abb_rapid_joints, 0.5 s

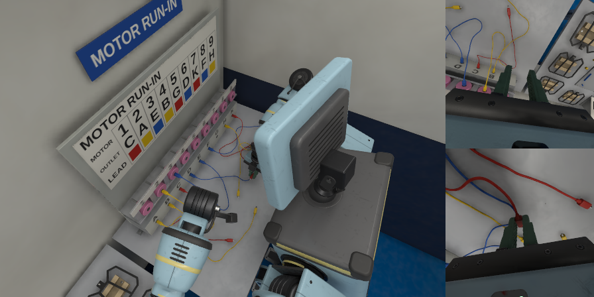R joints -53 131 45 133 72 -49 5, 339 -195 851, 2 18 -98, -99 16 0, 12. L joints 136 51 -83 127 -68 101 -93, 362 204 1143, 9 2 -100, -15 99 0, 30. Torso joints 445. Base. Camera 186 370 1910, 28 -49 -83, -87 -49 -1
T_ROB_R: MoveAbsJ [-52.9,131.2,45.0,133.4,72.2,-48.9,5.3], vmax, fine, tool0;
T_ROB_R: g_MoveTo 11.9;
T_ROB_L: MoveAbsJ [136.1,50.5,-82.7,126.8,-67.5,100.8,-92.6], vmax, fine, tool0;
T_ROB_L: g_MoveTo 29.9;
Set_torso [444.7];
Set_base [0.0,0.0,0.0];

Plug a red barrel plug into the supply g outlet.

T_ROB_R: MoveAbsJ [-49.9,125.4,43.7,120.2,70.4,-46.0,43.1], vmax, fine, tool0;
T_ROB_R: g_MoveTo 0.0;
T_ROB_L: MoveAbsJ [136.3,50.5,-82.6,126.8,-67.4,100.9,-92.5], vmax, fine, tool0;
Set_base [0.2,0.0,0.0];
